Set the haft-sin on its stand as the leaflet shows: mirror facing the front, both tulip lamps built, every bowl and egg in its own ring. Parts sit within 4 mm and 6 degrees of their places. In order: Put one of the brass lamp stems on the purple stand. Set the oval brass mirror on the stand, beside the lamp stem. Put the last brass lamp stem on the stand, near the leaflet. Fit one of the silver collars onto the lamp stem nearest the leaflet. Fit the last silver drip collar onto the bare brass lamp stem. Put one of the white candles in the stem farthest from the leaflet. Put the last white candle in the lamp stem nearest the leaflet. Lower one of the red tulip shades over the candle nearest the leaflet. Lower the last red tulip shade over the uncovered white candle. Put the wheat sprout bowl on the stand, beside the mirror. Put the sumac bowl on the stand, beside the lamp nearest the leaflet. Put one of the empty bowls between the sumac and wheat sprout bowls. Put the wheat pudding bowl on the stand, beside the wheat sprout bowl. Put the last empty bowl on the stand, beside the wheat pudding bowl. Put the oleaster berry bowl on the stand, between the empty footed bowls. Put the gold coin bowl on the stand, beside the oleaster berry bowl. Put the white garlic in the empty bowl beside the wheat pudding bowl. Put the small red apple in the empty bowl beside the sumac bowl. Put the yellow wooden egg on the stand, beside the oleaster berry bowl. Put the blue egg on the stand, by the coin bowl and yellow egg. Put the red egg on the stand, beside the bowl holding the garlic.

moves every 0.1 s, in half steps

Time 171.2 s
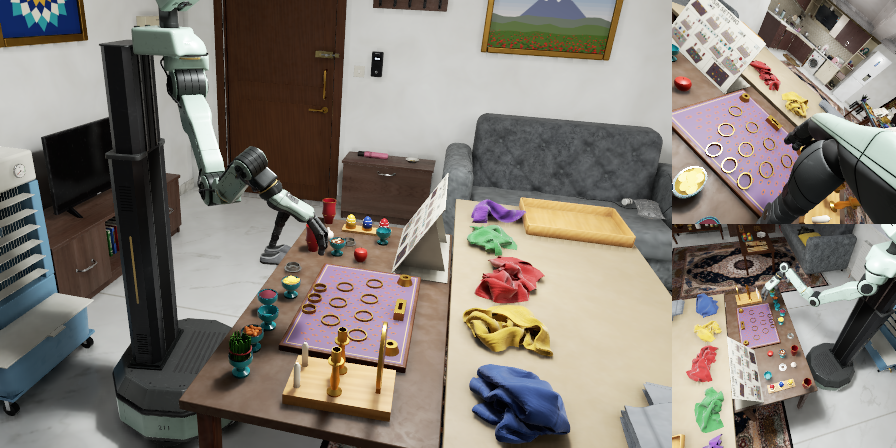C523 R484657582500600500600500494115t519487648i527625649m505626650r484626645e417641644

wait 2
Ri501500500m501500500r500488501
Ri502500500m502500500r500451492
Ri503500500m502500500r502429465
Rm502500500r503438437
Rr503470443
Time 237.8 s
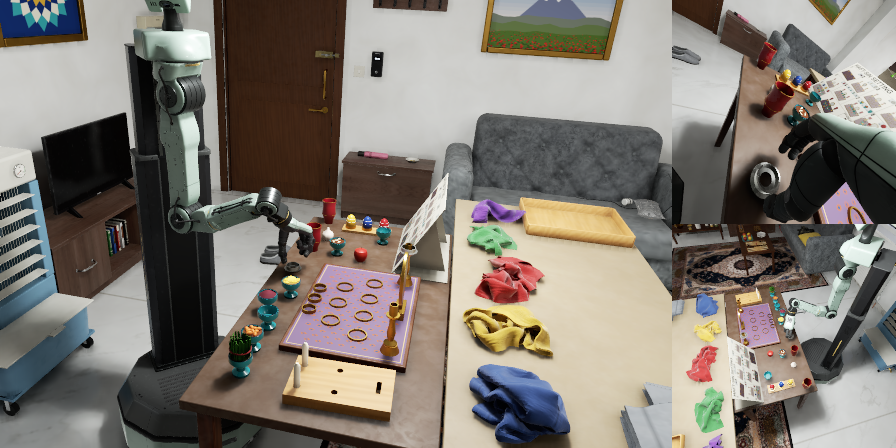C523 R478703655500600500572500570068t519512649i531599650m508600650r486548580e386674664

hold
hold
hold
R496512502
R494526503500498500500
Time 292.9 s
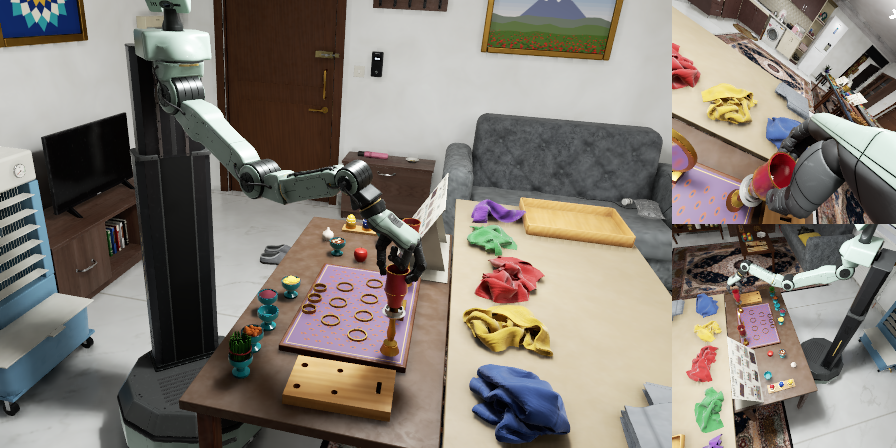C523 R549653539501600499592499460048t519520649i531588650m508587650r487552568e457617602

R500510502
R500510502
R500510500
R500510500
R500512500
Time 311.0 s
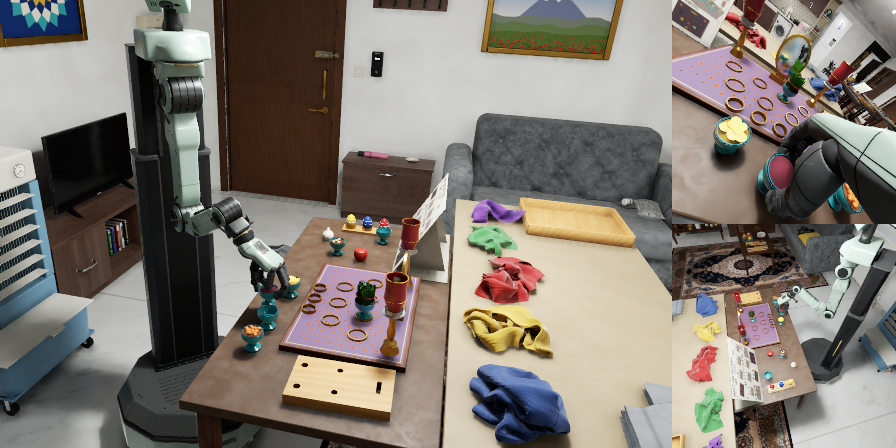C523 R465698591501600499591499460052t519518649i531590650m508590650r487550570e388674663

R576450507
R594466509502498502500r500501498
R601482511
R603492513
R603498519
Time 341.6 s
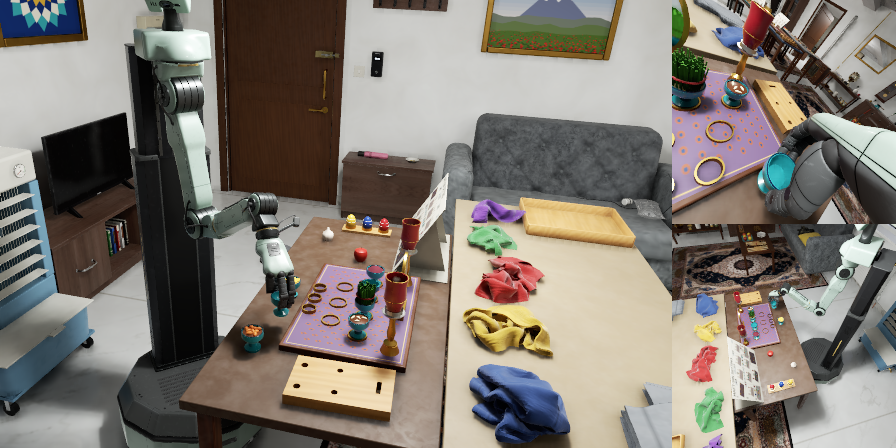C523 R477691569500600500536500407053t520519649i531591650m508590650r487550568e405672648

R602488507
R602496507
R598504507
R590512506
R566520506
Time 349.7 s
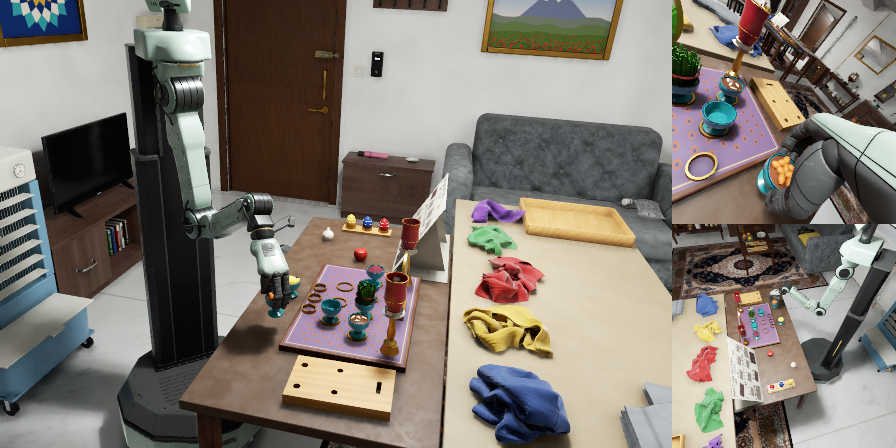C523 R473691570500600499537499407052t519519649i530590650m508590650r486552568e402672649

R569484581
R578484573
R585482564
R591484554
R596486547
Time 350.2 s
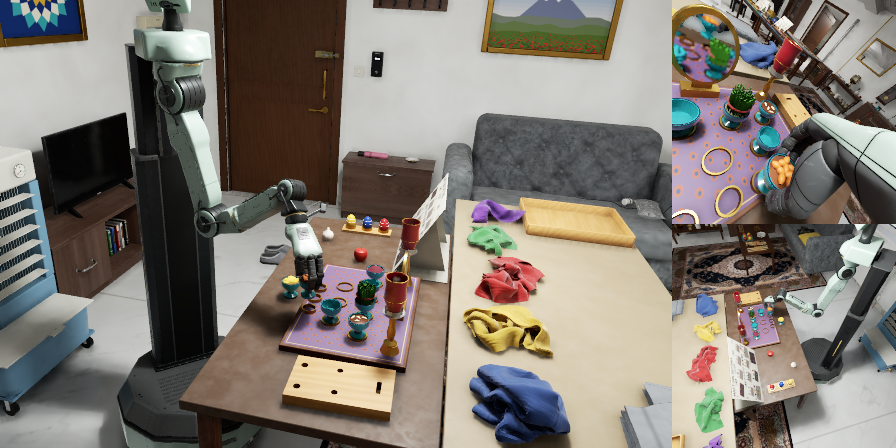C523 R496687588499600499537499407052t519519649i530590650m508590650r486552568e412670650

R597492541
R589508536
R576526531
R547536518500500498500
R521538508
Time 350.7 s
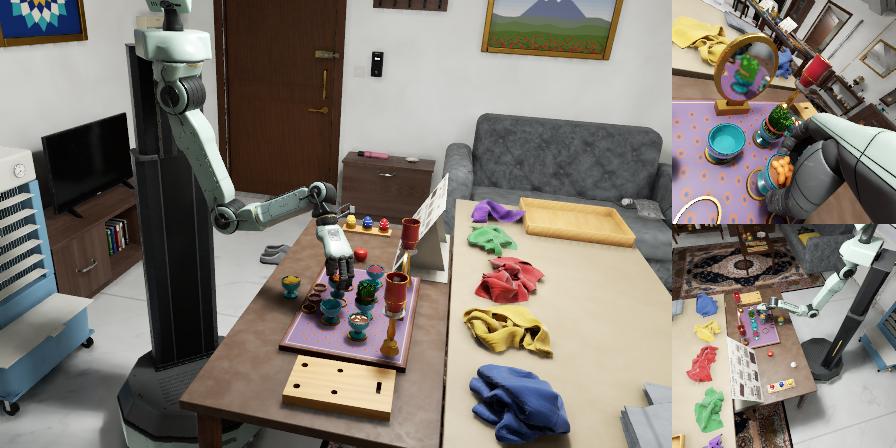C523 R515692596499600500537500407052t519519649i530590650m508590650r486552568e425666650

R504524502
R498508500
hold
hold
hold
R500502500
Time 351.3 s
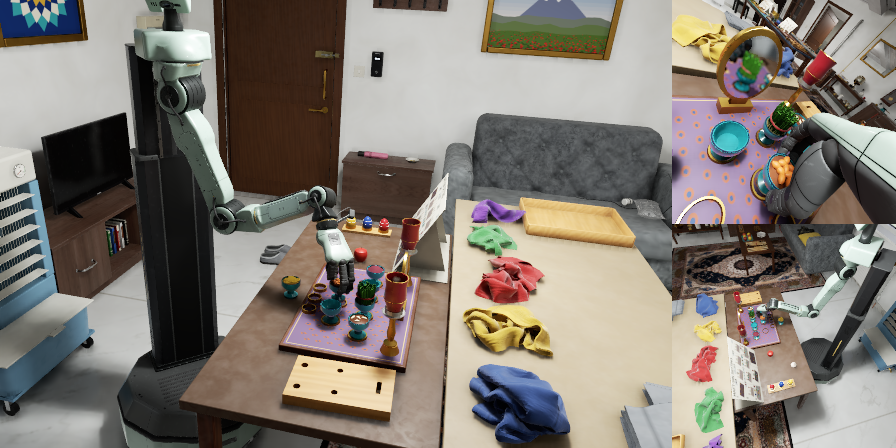C523 R515695596500600500537500407052t519519649i530590650m508590650r486552568e424667650

R500504500498500500500
R500508500
R500510500
R500510500
R500510500
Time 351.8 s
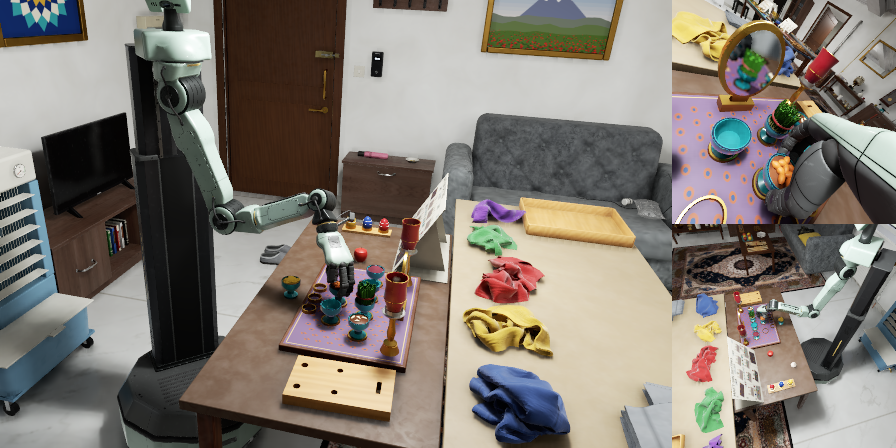C523 R516697596500600499537499407052t519519649i530590650m508590650r486552568e423667650

R500510500
hold
hold
Rt500516498m501493498
hold
R500500500t500513498i500493498m500494498
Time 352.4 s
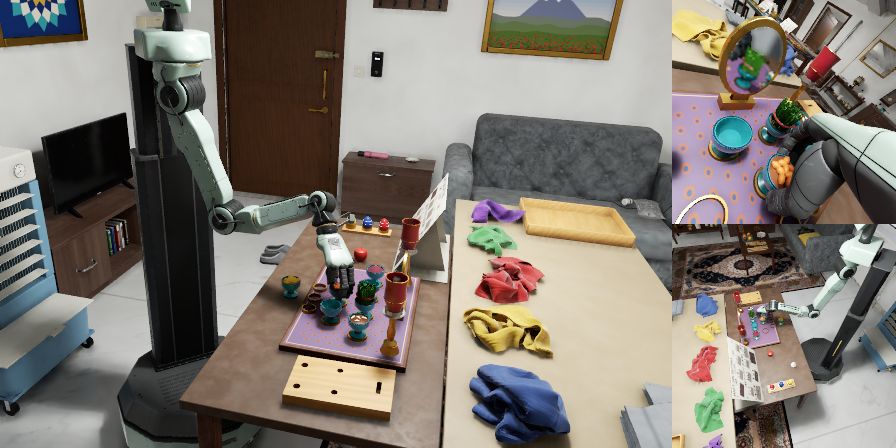C523 R516698596500600499537499407052t519519649i530590650m508590650r486552568e423667651

R500502500t500505500i500497500m499498500
Rt501500500i500501500m499500500
Rt501500500m500501500
R500500500t501500500i499501500m500501500
R500498500t501499500i500501500m500501500
R500492500t501497500i500503500m500503500
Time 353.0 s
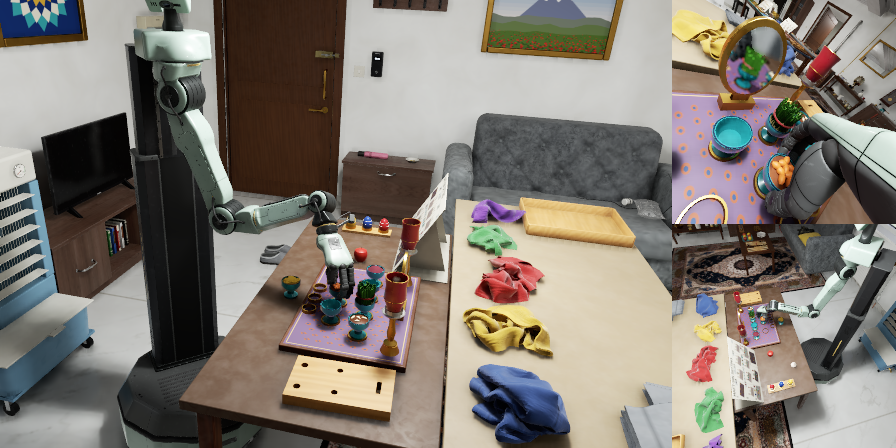C523 R516698596500600499537499407056t519517649i530592650m508592650r486552568e423667651

R500476500t501494500i500508500m500507500r500499503
R498460500t500492500i500510500m500509500r500498506
R489452505i500509500m500509500r500499506
R475454510t500497500r500499506
R448468523r500499506
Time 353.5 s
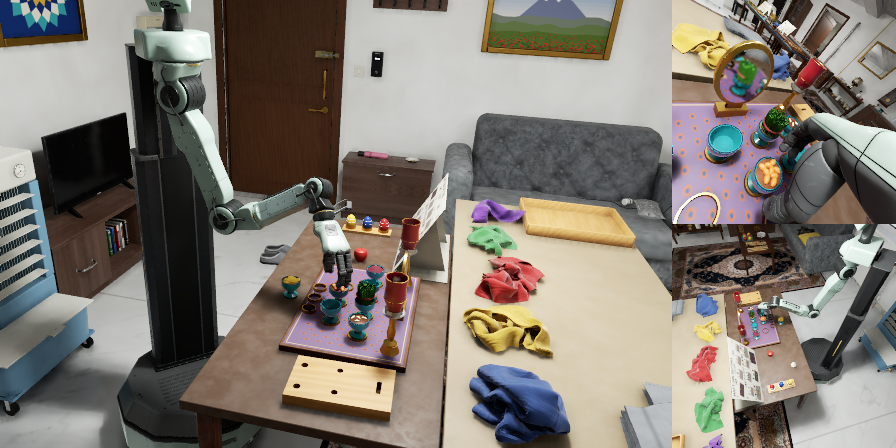C523 R512687597501600498537498407075t520509649i531603650m508603650r487550575e424667650

R420486537r500498505
R406500542
R402508543502500500500
R406518544r500500501
R410524540
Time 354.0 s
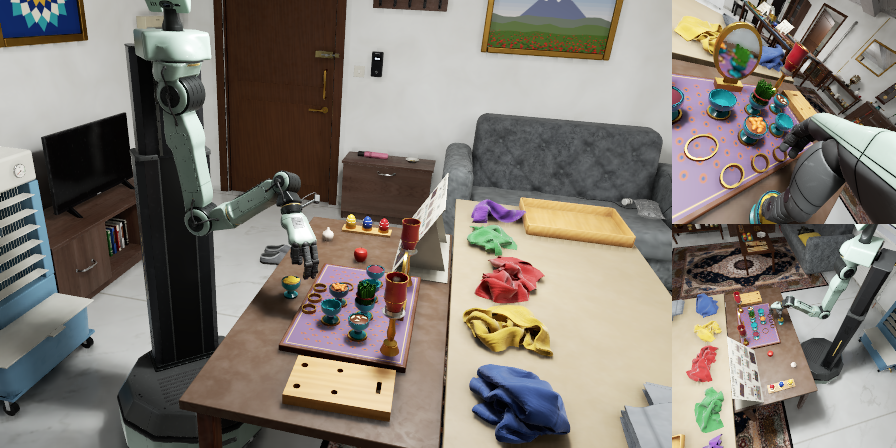C523 R486689609501600499537498407075t520509649i531603650m508604650r487549579e401673659

R433530530
R460532518502500502500
R481522508
hold
hold
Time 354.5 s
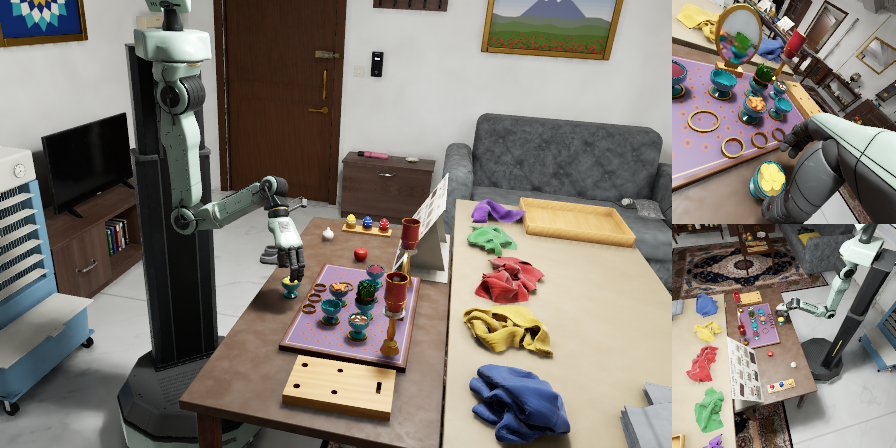C523 R478694613501600499537499407075t520509649i531603650m508604650r487549580e389674663

hold
R500520498
R500540498
R500546500
R500540500
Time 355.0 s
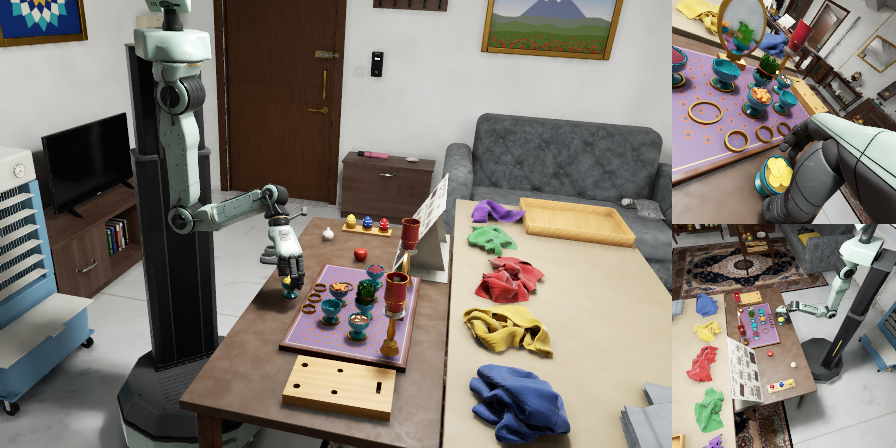C523 R478702612500600500537500407075t520509649i531604650m508604650r487549580e386674664

R500522500500500500500
hold
R500500500
hold
Rt500501500m500498500
Rt500505500i500496500m500495500
hold
Rm500495500
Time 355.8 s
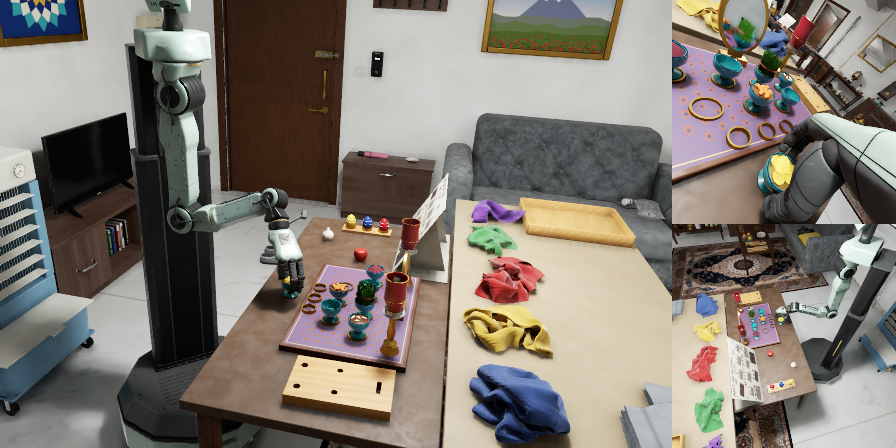C523 R478704612500600500537500407069t520512649i531601650m508600650r487549580e385674664

Rt500504500i500496500m501495500
Rt500504500i500496500m501495500
Ri500496500m500494500
Rt500504500i500495500m500494500
Rt500504500i500495500m500494500
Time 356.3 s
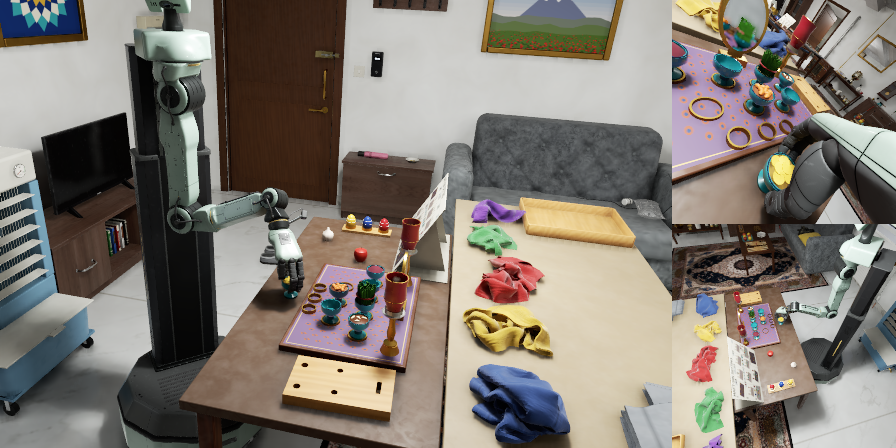C523 R478704612500600500537500407057t520517649i531595650m508592650r487549580e385674664

Ri500495500m500498500
Rt500499500i500494500
Rt500503500i500498500m500497499
Rt500509499i500496499m500494498r500500498
Rt501516498i499495499m500492498r500500496
Rt501517498i499494499
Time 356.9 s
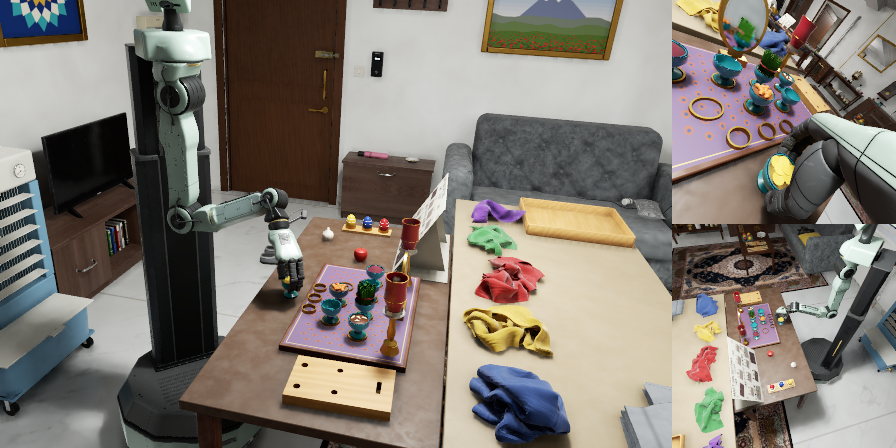C523 R478704612500600500537500407053t520518649i531591650m508590650r487549577e385674664

Rt501518498i499492499m500491498r500500496
Rr500500497
Rr500500497
Rr500501497
R500496500
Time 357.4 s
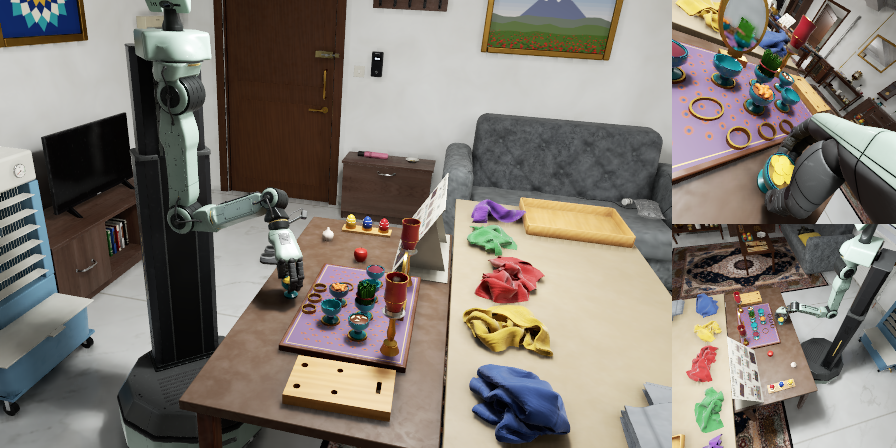C523 R478704612500600500537500407052t520519649i531591650m508590650r487549572e385674664

R502482500r500501497
R508462501
R530448505r500501497
R555444509
R579456513
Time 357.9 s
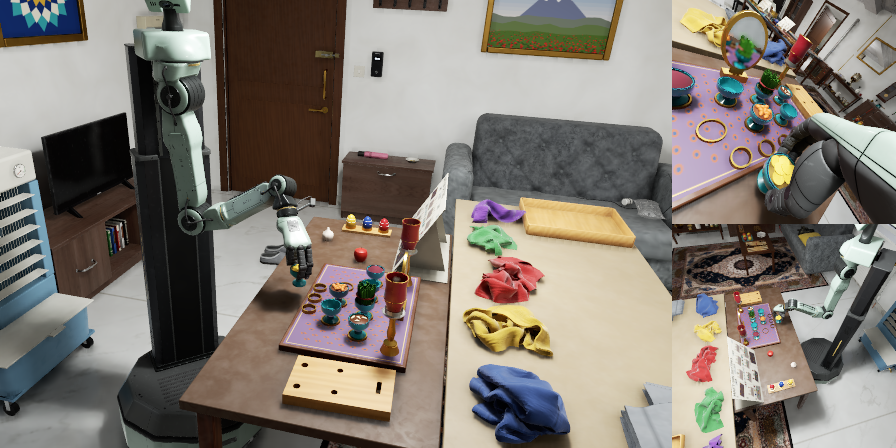C523 R487692614500600500537500407052t520519649i531591650m508590650r486551569e395674661

R593474516r500501498
R597488517
R599496519
R597504519
R589512516
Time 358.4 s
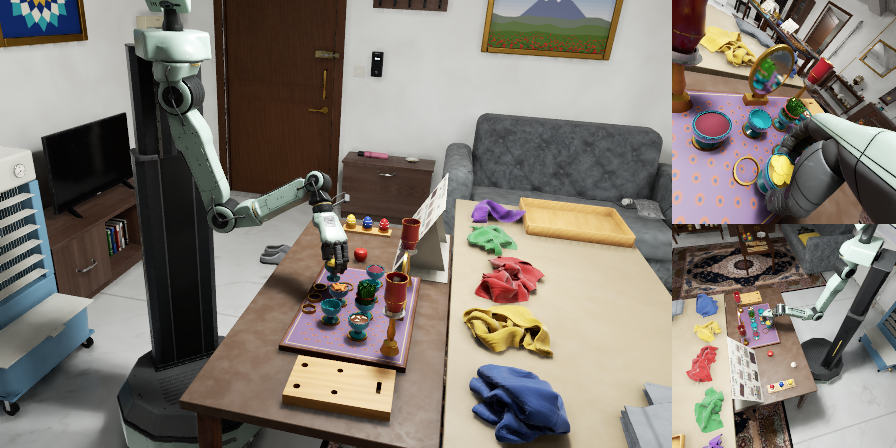C523 R514691619499600500537500407052t520519649i531591650m508590650r486552567e420669658

R563520510
R535524507
R514514503
R502504500
hold
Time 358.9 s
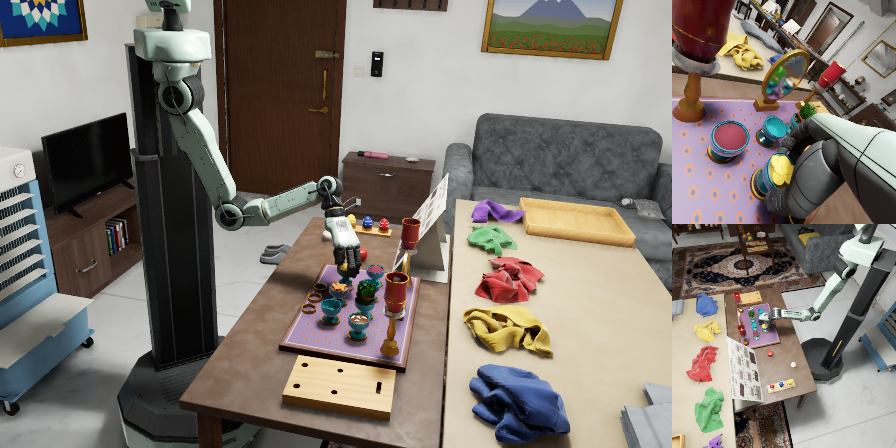C523 R521695620500600500537500407052t520519649i531591650m508590650r486552567e426667658

hold
hold
R498502498500500498500
R498506498
R498508500500500498500
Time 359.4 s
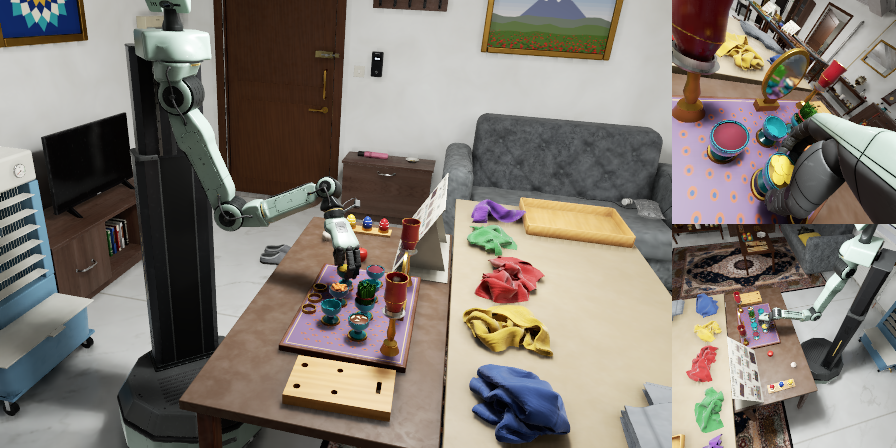C523 R521696620501600500537500407052t520519649i531591650m508590650r486552567e425667658

R498510500
R500510500
R500510500
R500510500
R500508500
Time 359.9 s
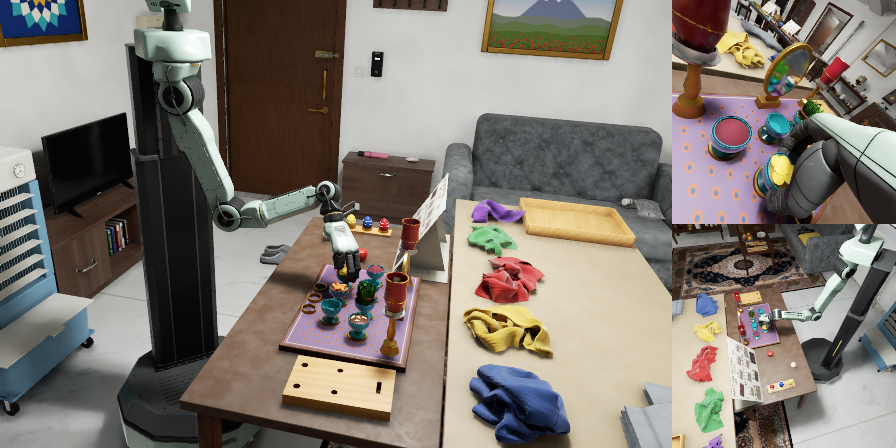C523 R521699620501600500537500407052t520519649i531591650m508590650r486552567e424667658

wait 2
R500502500t500509499i500496499m500495499
R500504500t500501500i500499500m500499500
R500502500t500499500i500501500m500501500
hold
R500498500t500499500i500501500m500501500
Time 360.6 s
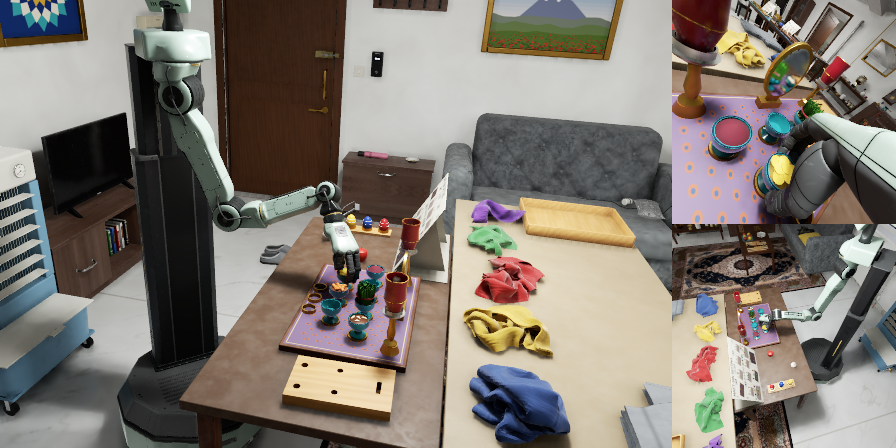C523 R521699620501600500537500407055t520517649i531592650m508591650r486552567e424667658

R498492500i500501500m500501500
R500476500t500496500i500505500m500505500
R500460502t500493500i500508500m500509500r500498505
R499454514500498500500i500508500m500509500r500498506
R495458532500494500500t500497500r500499506
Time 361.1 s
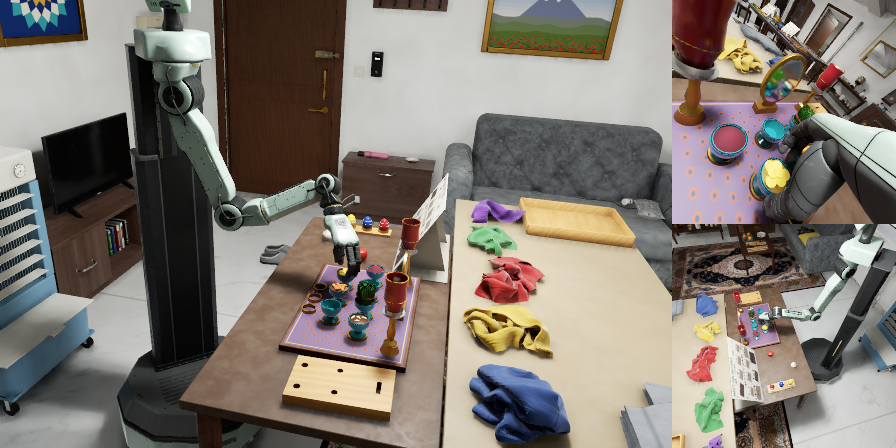C523 R521691621502600500537499407069t520511649i531600650m509599650r487550571e426667658

R490470561500486502500r500499507
R486482589500480502500r500499506
R485492603500478502500r500499505
R486498605500476500500r500500503
R484504605502476500500
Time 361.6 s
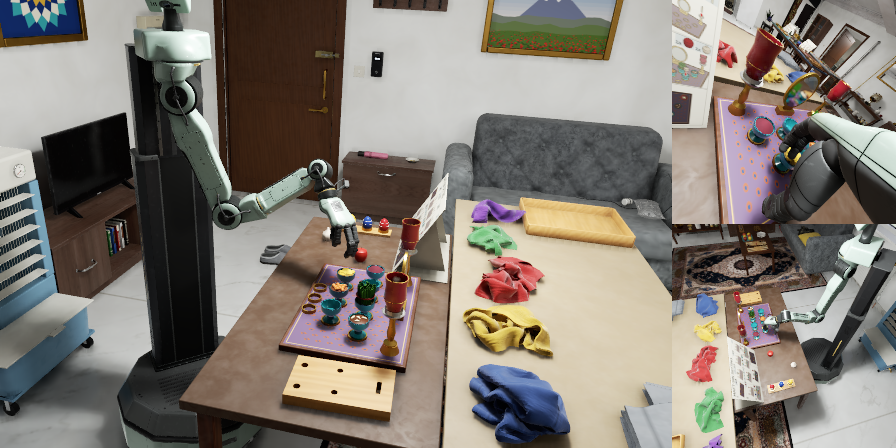C523 R517686645501600499553498416072t520511649i531602650m509601650r487549579e420669665

R484506607502476502500r500500501
R484506607502476502500
R486506607502476500500
R486506607502476500500
R486506605502476500500
